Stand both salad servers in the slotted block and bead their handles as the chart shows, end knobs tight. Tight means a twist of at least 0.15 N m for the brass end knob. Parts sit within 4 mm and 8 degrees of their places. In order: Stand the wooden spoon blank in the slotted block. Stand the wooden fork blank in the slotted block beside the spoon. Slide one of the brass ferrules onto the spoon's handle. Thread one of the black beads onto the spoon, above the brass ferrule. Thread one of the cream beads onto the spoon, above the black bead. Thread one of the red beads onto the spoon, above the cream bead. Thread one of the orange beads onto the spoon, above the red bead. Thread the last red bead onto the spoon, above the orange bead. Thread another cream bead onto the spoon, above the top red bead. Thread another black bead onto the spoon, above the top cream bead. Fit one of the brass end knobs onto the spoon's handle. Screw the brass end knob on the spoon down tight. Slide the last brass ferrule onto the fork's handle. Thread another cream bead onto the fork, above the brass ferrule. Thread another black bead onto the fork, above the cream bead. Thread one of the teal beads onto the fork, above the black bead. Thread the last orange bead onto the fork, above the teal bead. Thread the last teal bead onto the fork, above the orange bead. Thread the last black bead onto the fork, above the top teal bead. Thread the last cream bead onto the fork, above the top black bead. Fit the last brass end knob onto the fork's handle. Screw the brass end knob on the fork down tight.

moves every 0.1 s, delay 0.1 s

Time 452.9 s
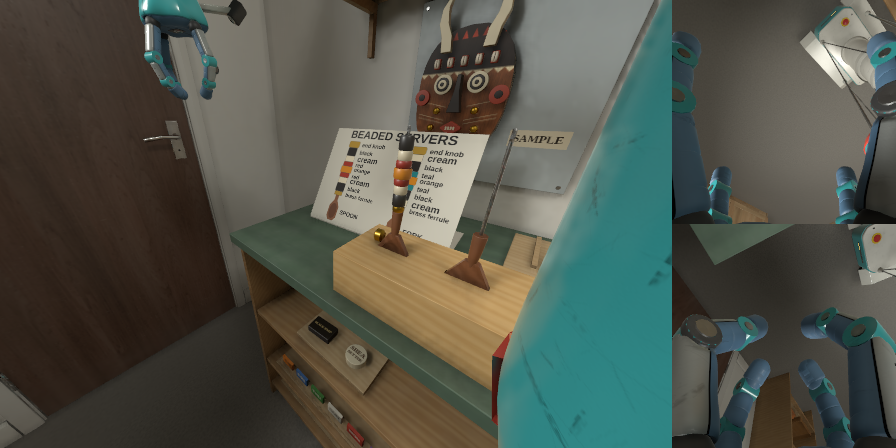C526 R441496353501600500464500407035t500476623i525500623m500525623r476500623e512457334 L403462258501600500567500575126t500573623i573500623m500427623r427500623e397436190 E451526

hold
hold
hold
hold
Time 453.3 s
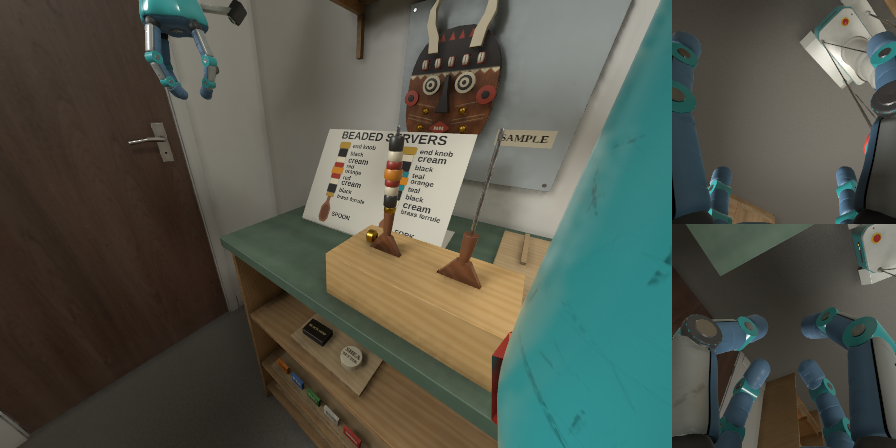C526 R441495354500600500464500407035t500476623i525500623m500525623r476500623e509457335 L403462258501600500567500575126t500573623i573500623m500427623r427500623e395436191 E451526

hold
hold
hold
hold
